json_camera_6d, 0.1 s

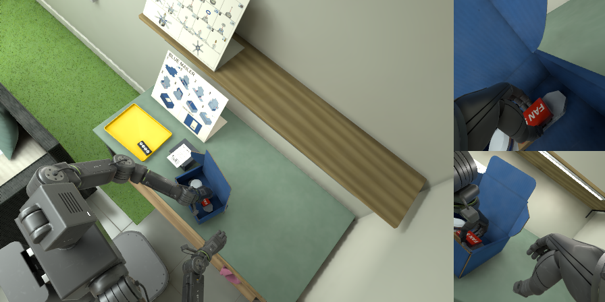R -56 378 1339, 2 8 100, 75 -66 4, 52, tips 12 7 105, 18 71 105, 3 71 105, -10 72 102, -23 74 92. L -111 238 1518, -13 42 90, -85 42 -32, 35, tips 13 -14 104, 18 -62 105, 3 -62 105, -11 -62 102, -23 -57 92. Base. Camera 1505, 12 -42 -90
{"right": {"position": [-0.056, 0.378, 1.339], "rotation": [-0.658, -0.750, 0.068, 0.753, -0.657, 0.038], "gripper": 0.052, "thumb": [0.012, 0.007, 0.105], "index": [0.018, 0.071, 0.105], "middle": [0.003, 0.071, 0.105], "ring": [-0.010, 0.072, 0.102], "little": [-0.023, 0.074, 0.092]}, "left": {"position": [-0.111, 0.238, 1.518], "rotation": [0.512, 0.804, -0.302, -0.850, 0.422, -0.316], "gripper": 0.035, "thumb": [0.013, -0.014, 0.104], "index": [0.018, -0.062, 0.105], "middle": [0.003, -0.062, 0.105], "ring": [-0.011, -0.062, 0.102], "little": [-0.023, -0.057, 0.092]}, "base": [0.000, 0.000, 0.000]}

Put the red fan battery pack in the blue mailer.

{"right": {"position": [-0.055, 0.378, 1.339], "rotation": [-0.659, -0.749, 0.069, 0.752, -0.658, 0.038], "gripper": 0.052, "thumb": [0.012, 0.007, 0.105], "index": [0.018, 0.071, 0.105], "middle": [0.003, 0.072, 0.105], "ring": [-0.010, 0.072, 0.102], "little": [-0.023, 0.074, 0.092]}, "left": {"position": [-0.111, 0.238, 1.518], "rotation": [0.511, 0.805, -0.302, -0.850, 0.422, -0.316], "gripper": 0.020, "thumb": [0.013, -0.036, 0.099], "index": [0.017, -0.050, 0.103], "middle": [0.003, -0.055, 0.104], "ring": [-0.010, -0.060, 0.102], "little": [-0.023, -0.057, 0.092]}, "base": [0.000, 0.000, 0.000]}
